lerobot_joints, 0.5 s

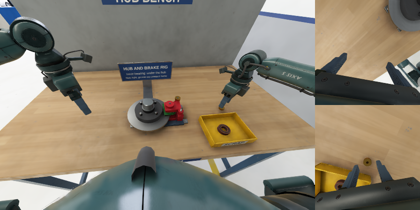R joints 90 69 -91 100 -90 89 -1, 447 -371 47, 0 0 -100, 54 -84 0, 48. L joints 102 57 -87 112 101 -100 2, 410 245 143, 0 0 -100, -81 -58 0, 110. Torso joints 343. Base. Head -5 46. Camera 109 -7 412, 69 -6 -72, -9 -100 0
{"right_j1.pos": 89.9, "right_j2.pos": 68.8, "right_j3.pos": -90.5, "right_j4.pos": 100.4, "right_j5.pos": -90.3, "right_j6.pos": 89.3, "right_j7.pos": -1.2, "right_grip.pos": 44, "left_j1.pos": 101.6, "left_j2.pos": 57.4, "left_j3.pos": -86.7, "left_j4.pos": 112.3, "left_j5.pos": 101.1, "left_j6.pos": -99.7, "left_j7.pos": 1.8, "left_grip.pos": 100, "t1.pos": 343.4, "forward.pos": 0.0, "left.pos": 0.0, "turn_left.pos": 0.0, "pan.pos": -5.1, "tilt.pos": 46.0}

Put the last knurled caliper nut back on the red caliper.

{"right_j1.pos": 88.5, "right_j2.pos": 68.8, "right_j3.pos": -91.0, "right_j4.pos": 100.4, "right_j5.pos": -91.3, "right_j6.pos": 87.7, "right_j7.pos": -1.0, "right_grip.pos": 44, "left_j1.pos": 101.6, "left_j2.pos": 57.4, "left_j3.pos": -86.7, "left_j4.pos": 112.3, "left_j5.pos": 101.1, "left_j6.pos": -99.7, "left_j7.pos": 1.8, "left_grip.pos": 100, "t1.pos": 343.4, "forward.pos": 0.0, "left.pos": -0.2, "turn_left.pos": 0.0, "pan.pos": -5.1, "tilt.pos": 46.0}
